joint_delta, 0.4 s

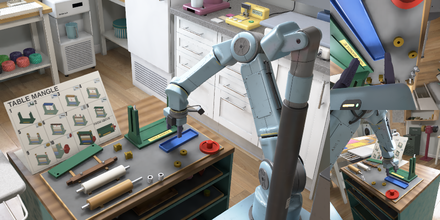R joints 25 36 37 110 -44 51 -70, 532 13 87, -1 1 -100, -100 7 1, 62. Torso joints 510. Base. Camera -482 853 1005, 68 -52 -52, -61 -79 -2

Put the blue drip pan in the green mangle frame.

R500531494504468469458500
